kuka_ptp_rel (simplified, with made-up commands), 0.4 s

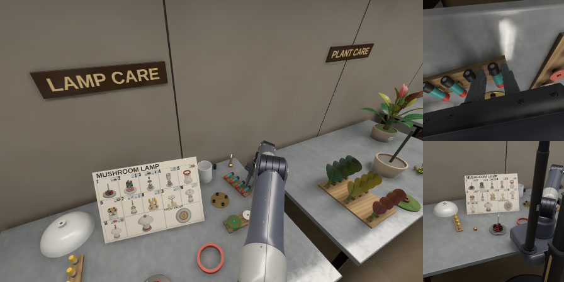R joints 41 81 27 14 92 -146, 542 -347 33, -10 40 -91, -97 -23 0, 29. Torso joints 512. Base. Head -25 34. Camera 22 115 776, 75 -34 -56, -42 -91 0

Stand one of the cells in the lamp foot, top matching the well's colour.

PTP_REL {A1 -0.04, A2 0.61, A3 -0.27, A4 0.02, A5 -0.33, A6 -0.04}
